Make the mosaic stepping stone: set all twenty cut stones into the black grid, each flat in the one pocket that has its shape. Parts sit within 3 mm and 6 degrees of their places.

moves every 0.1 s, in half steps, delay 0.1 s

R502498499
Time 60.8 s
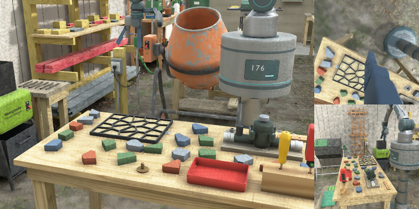C519 R475582698500600500600500490090e543452680

B499496500
B496486500
B492473500
B488462500
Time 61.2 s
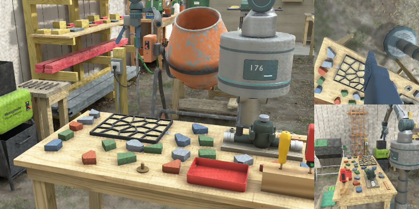C519 R474581698500600500600500490090e541453681

B485453500
B483448500
B483447500
B485451500
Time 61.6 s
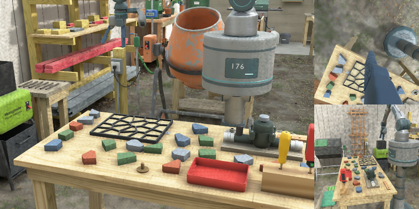C519 R452582707500600500600500490090e522453688

B487458500
B490468500
B494480500
hold
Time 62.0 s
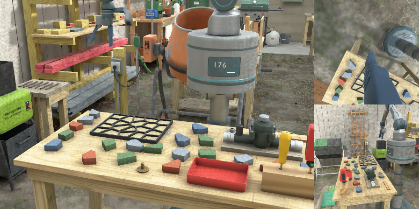C519 R437582714500600500600500490090e506452695

hold
hold
hold
hold
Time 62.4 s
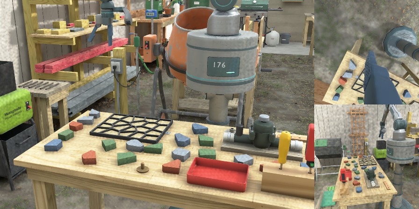C519 R436581714500600500600500490090e504452696

hold
hold
hold
R500494482
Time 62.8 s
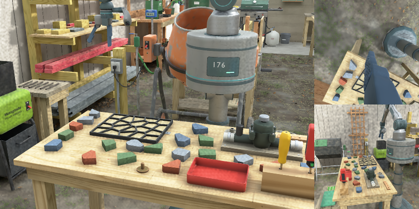C519 R436582714500600500600500490090e504452696

R493490459500502498481
R486484424501506496500
R480478396499506496500
R480474380499506496500
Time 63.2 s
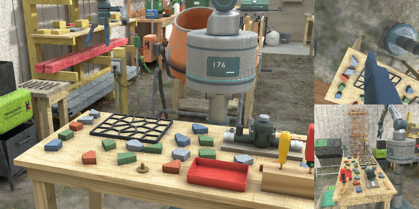C519 R433580703502600500599498487077e503452692

R479472377499508496500
R479474377499508496500
R478474379497508495500
R478474379497508495500
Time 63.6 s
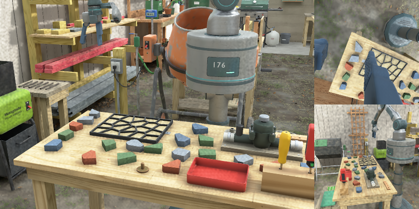C519 R429575680505600500598495483071e501452678

R478474379497508495500
R478474379497506495500
R478474381497506495500
R478474381497508495500
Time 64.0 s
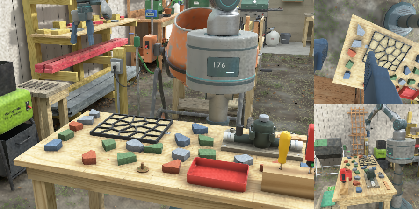C519 R423570651510600499597490477071e499456666

R478474381497508495500
R480476388497506497500
R482478399497506497500
R488484429
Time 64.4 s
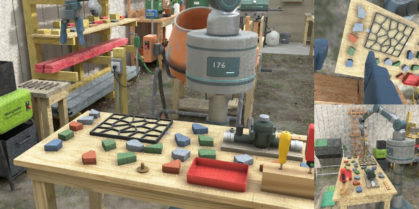C519 R418565629513599498595487472071e495465654

R493492459498502500500
R499496485
hold
hold
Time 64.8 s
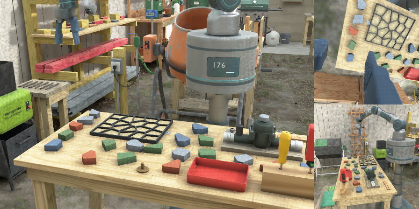C519 R416564617514599497594486470071e494471648

hold
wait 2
R505496505
hold
hold
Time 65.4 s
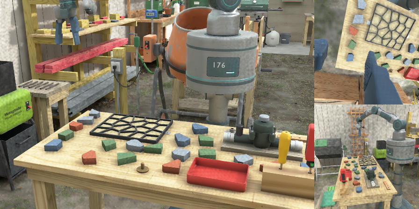C519 R416564618514599496594486470071e494470648

hold
hold
R504500501
R503506503e494520499
R503514503e494530499
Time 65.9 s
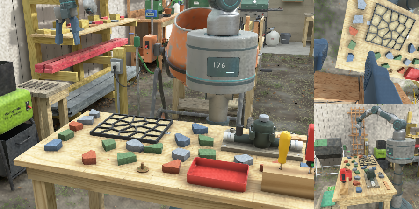C519 R416564618514599496594486470071e494470648

R503524503e494538499
R503530503e496544499
R503536503e496550499
R503542503e494556499
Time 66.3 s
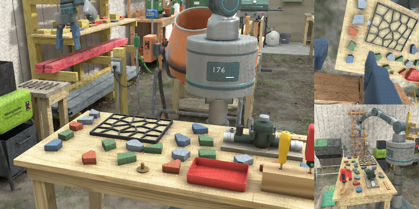C519 R416570618514599496594486470071e494476648

R504548501e492558498
R504554501e492560498
R504550501e494558499
R503546503e494556499
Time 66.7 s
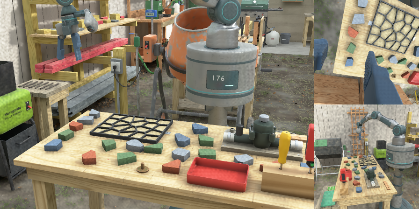C519 R416580618514599496594486470071e494486648

R503542503e494554499
R503540503e494554499
R503540503e494554499
R503542503e494554499
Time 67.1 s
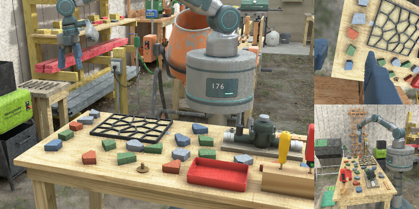C519 R416591618514599496594486470071e493496648

R501540502e494554499
R501540502e494554499
R503538503e496552499
R504540501e496554499
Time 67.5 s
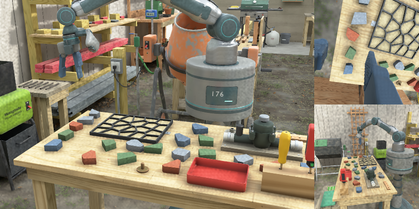C519 R416601618514599496594486470071e493505648

R504542501e494554499
R504542501e494554499
R503542503e494554499
R503542503e496554499
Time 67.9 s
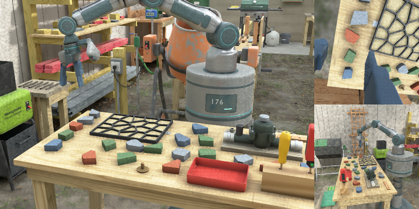C519 R416610618514599496594486470071e494515648

R501542502e494554499
R501540502e494552499
R503538503e496550499
R503540503e496552499
